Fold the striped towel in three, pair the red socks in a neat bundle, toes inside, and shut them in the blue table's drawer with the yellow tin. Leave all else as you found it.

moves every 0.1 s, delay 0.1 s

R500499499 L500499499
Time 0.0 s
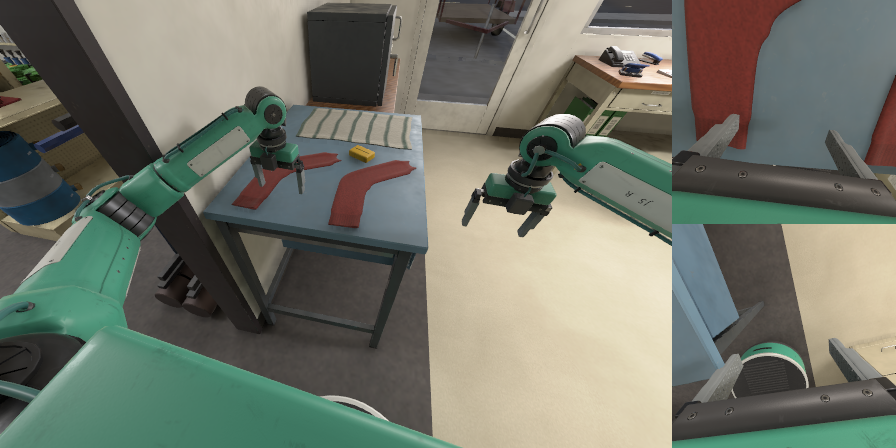C547 R588608347499600499597500474110e644564273 L459609388500600500596500473110e391586333 E516546

R500498499 L500498499
R500495499e499496502 L500495499e502496501
R500490499e499492501 L500490499e502491501
R500486499e499488501 L500486499e502487501
R500483499e499484502 L500482499e502484501
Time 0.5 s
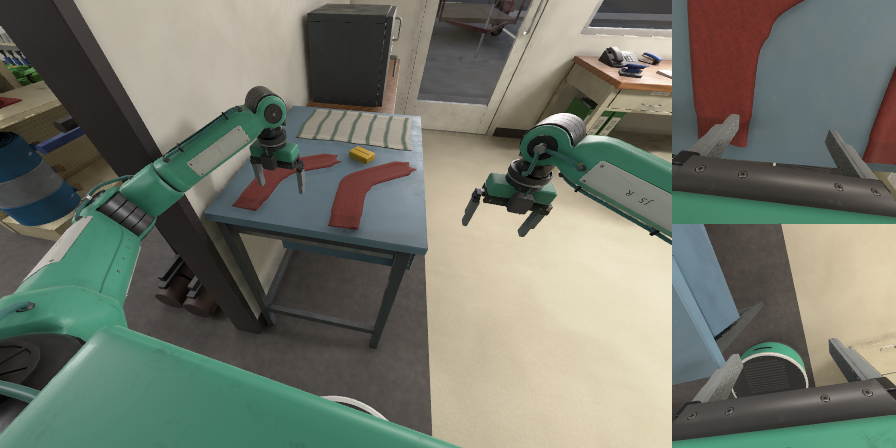C547 R588607347499600499597500474110e644564273 L459609388500600500596500474110e391586333 E516546

R500479499e499481502 L500479499e502481501
R500475499e499479502 L500475499e502479501
R499473499e499478502 L500473499e502477502
R500477499e499480502 L500476499e502480501
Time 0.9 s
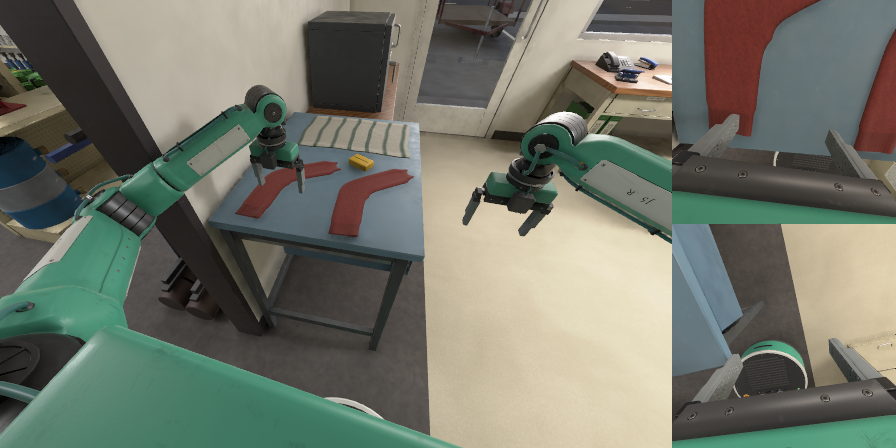C547 R588607347499600499597500474110e644564273 L459608388500600500596500474110e392586333 E516546

R500480499e499481501 L499480499e502481500
R500479499e499479501 L500479499e502479501
R500478499e499479502 L500478499e502479501
R500478499e499480501 L500478498e502480501
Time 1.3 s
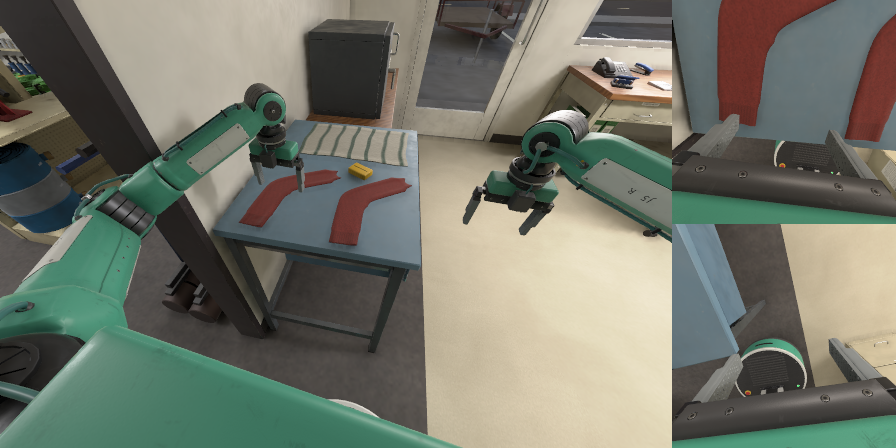C547 R588606347499600499597500474110e644564273 L459608388500600500596500473110e392586333 E516546

R500479499e499481501 L500479498e502480501
R500479498e499481501 L500479499e502480501
R500478499e499479502 L500478499e502479501
R500479499e499479502 L500479499e502479501
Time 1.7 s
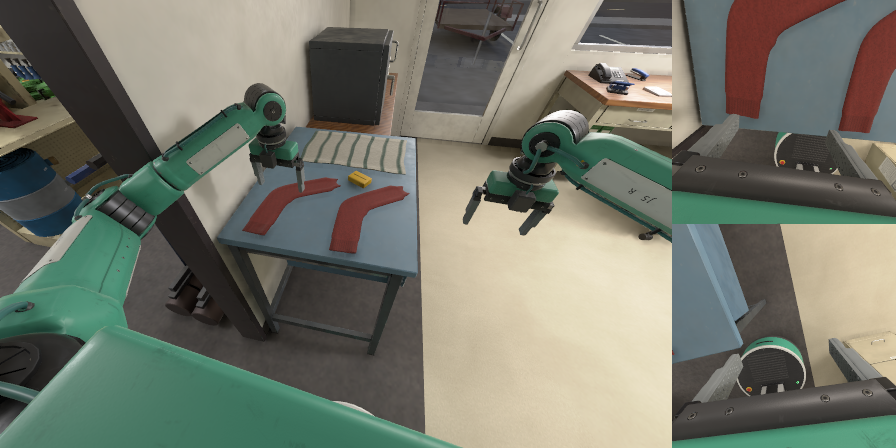C547 R588606347499600499597500474110e644564273 L459608388500600500596500474110e392586333 E516546

R500479499e499480502 L500479499e502480501
R500479499e499481502 L500479499e502480501
R500478499e499481502 L500478499e502480501
R499479499e499480502 L500479499e502480501
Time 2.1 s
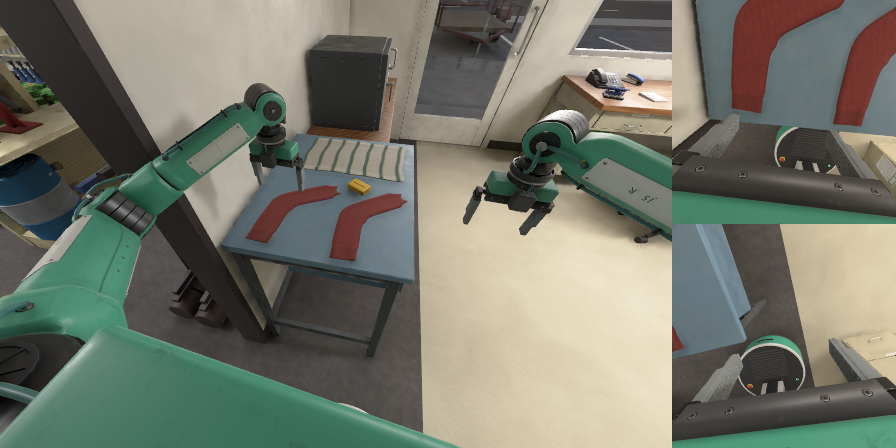C547 R588606347500600499597500474110e644564273 L459608388500600500596500474110e392586333 E516546

R499479498e499480502 L500479499e502481501
R500480498e499482501 L500480499e502481501
R500480499e499482502 L500480499e502481501
R500480499e499481502 L500479498e502481501
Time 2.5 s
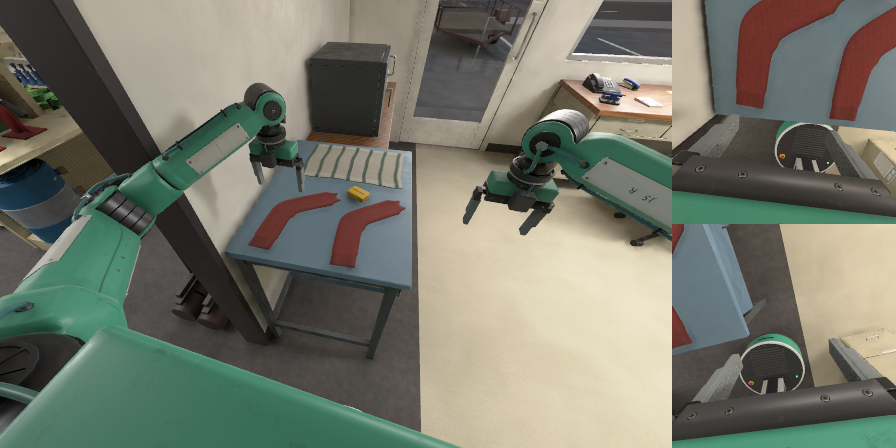C547 R588606347500600499597500474110e644564273 L459608388500600500596500474110e392586333 E516546

R500480499e499481502 L500479498e502481501
R500480499e499482502 L500481499e502481501
R500480499e499482502 L500481499e502482501
R500480499e499482502 L499480499e502482501
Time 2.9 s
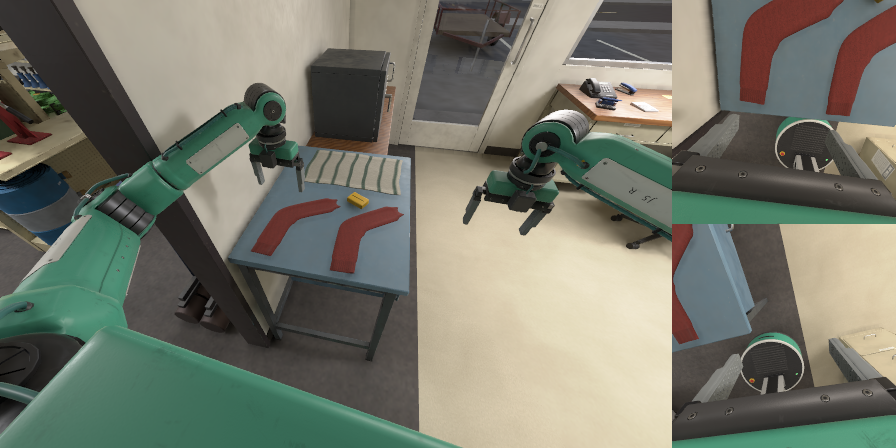C547 R588606347499600499597500474110e644563273 L459608388500600500596500474110e391585333 E516546

R500480499e499482502 L500480499e502482501
R500481498e499483502 L500481499e502482501
R500482498e499483502 L500482498e502483501
R500484499e499484502 L500483498e502484501
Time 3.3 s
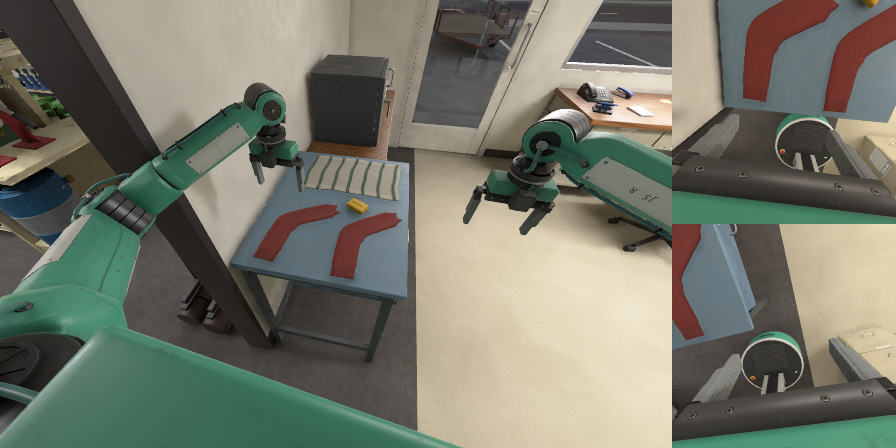C547 R588606347500600499597500474110e644563273 L459607388500600500596500474110e391585333 E516546

R500487499e499486502 L500487499e502486500
R500492499e499490501 L500492499e502489500
R500496499 L500496499
hold
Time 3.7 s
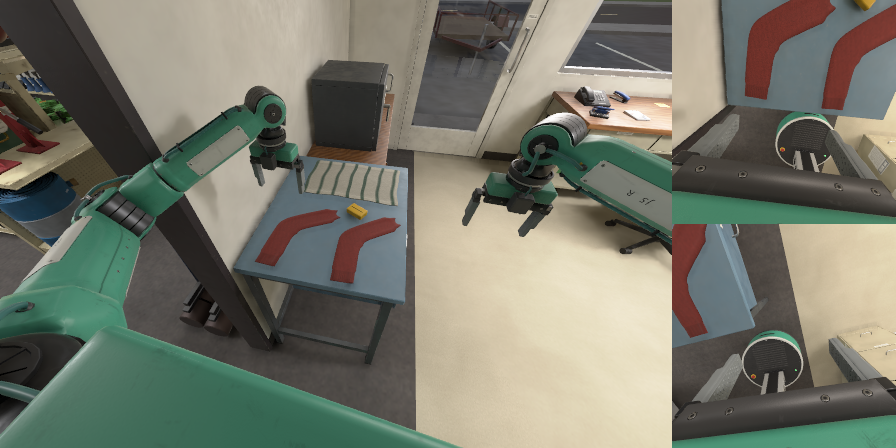C547 R588608347499600499597500474110e644564273 L459609388500600500596500473110e391586333 E516546

hold
hold
hold
L500498498
R498499498500500501500
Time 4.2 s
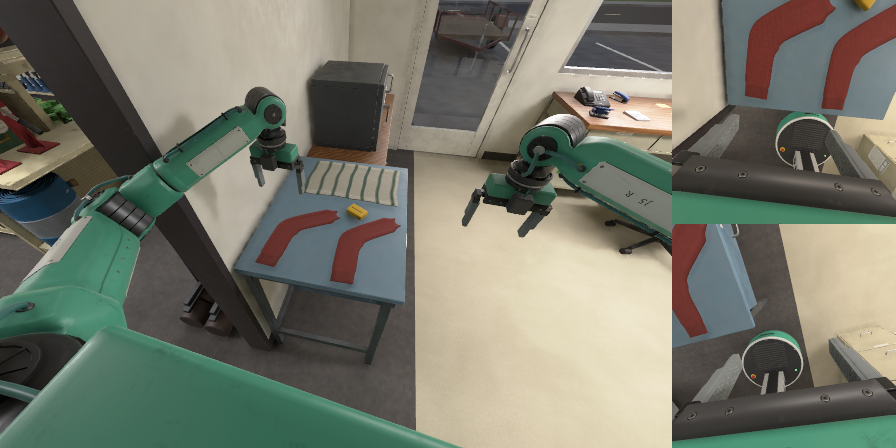C547 R588608347499600499597500474110e644564273 L459609388500600500596500474110e391586332 E516546

R495501498500501503500
R491503499500501505500
R485504498499502508500e499503501
R479505498499503511500e499504501
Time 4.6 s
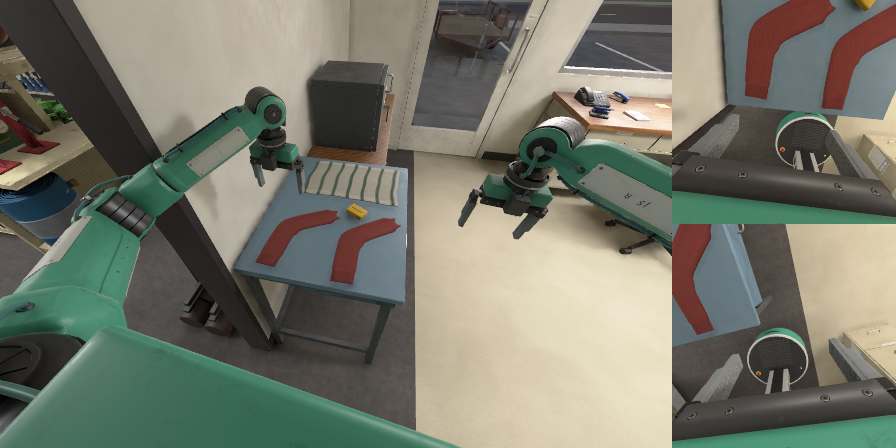C547 R585609347494600499596506473110e644565273 L459609388500600500596500474110e391586332 E516546

R474506498498504514500e498507502
R468506497497505517500e498508502
R464504498497507520500e499509500
R461502498496509523500e498511501
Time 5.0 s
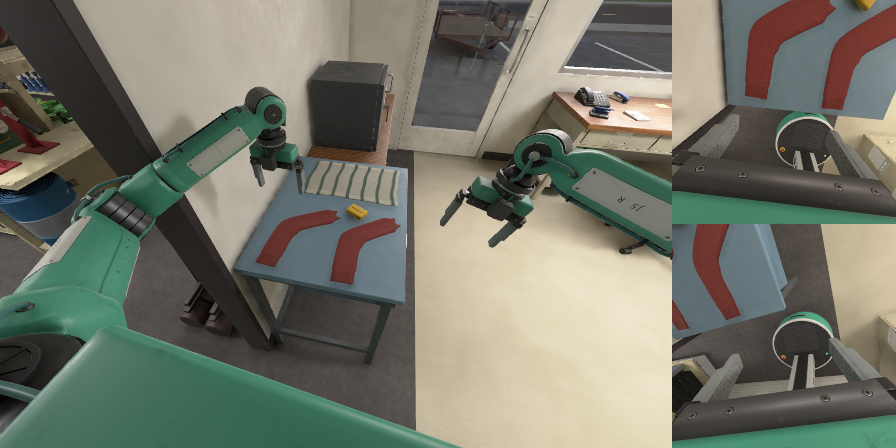C547 R572612346471596496590526465110e644567273 L459609388500600500596500474110e391586332 E516546

R457498498494511525500e498514500
R455495499492513527500e497515501
R455490501490515529500e498515499
R456486504488518531500e497517499
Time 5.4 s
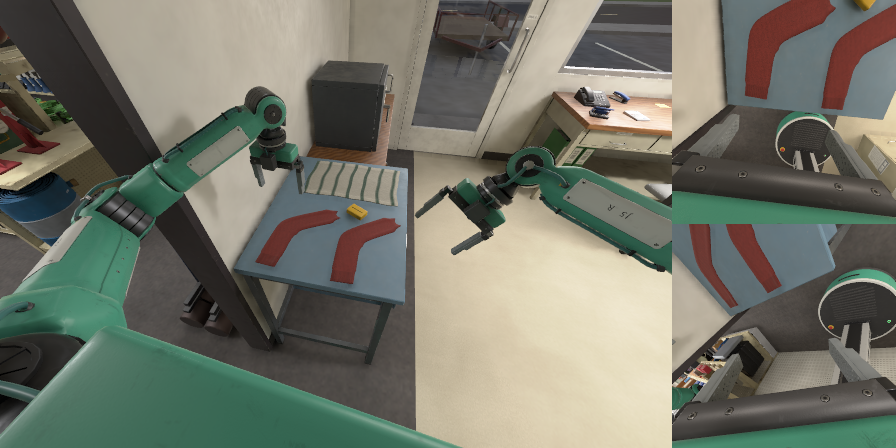C547 R553611346436577495567552446110e643573273 L459609388500600500596500474110e391586332 E516546

R458482508485521532500e497519498
R464480512481523532500e496520499
R471480518478525533500e496521498
R480483524475526533500e495521498
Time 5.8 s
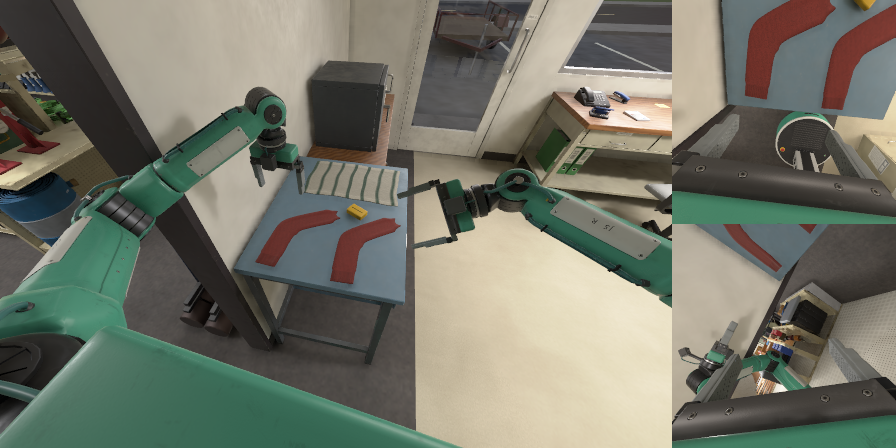C547 R536603351408539506517553417110e642580272 L459609388500600500596500473110e391586332 E516546

R490489530471528532500e495523496
R500497534468530531500e494523496
R509508537464531530500e494523495
R517521538461532529500e494523495
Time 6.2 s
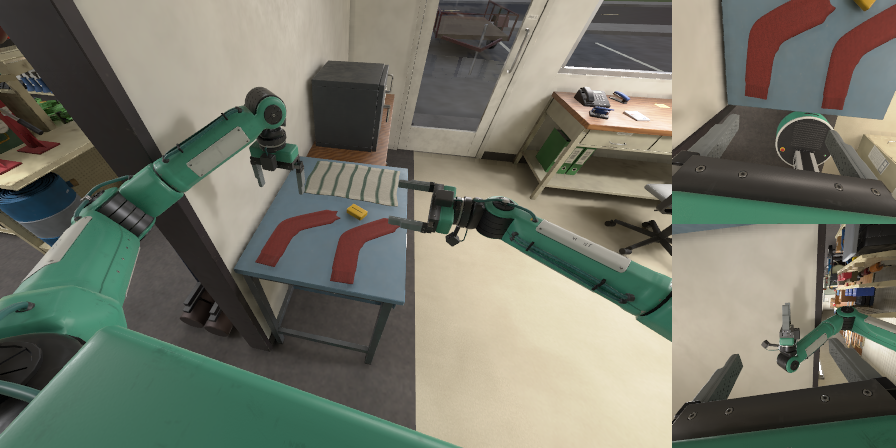C547 R533601365408505538462504408110e640589270 L459610388500600500596500474110e391586332 E516546

R524533535460532527500e494523494
R529543530459532525500
R531547522460531522500
R532548514462530519500e495515496
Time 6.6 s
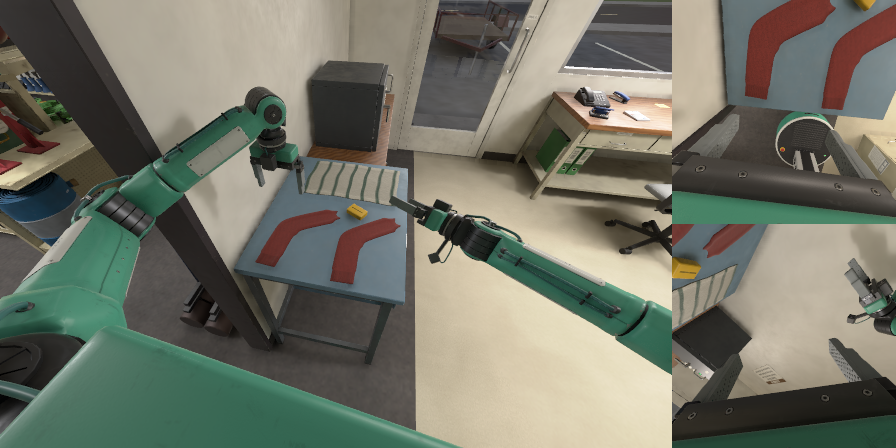C547 R544617380434510574438437453110e638598267 L459609388500600500596500474110e391586332 E516546

R532546506464529516500e495513497
R531544498465528515500e495511497
R529538492468527513500e495509498
R526534485470525511500e496508499
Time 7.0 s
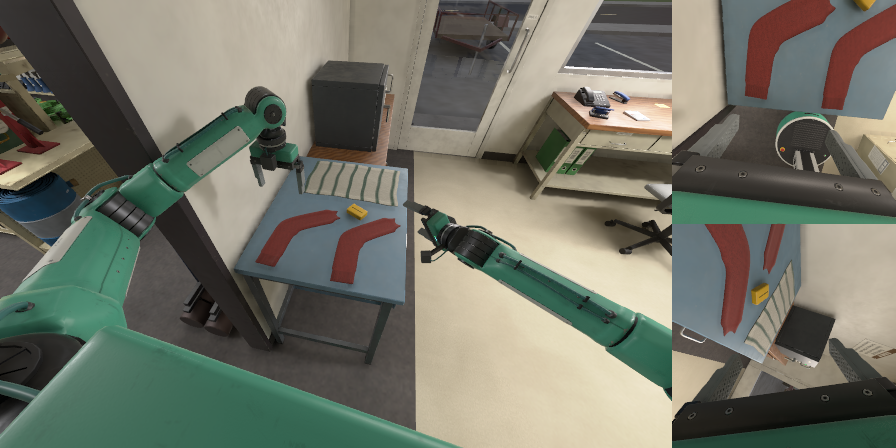C547 R557637382462542583450416520110e637604265 L459609388500600500596500473110e391586332 E516546

R523531479471524509500e496507500
R521526475473523507500e496506500
R518524471474521507500e496506500
R516521467475520506500e497506499
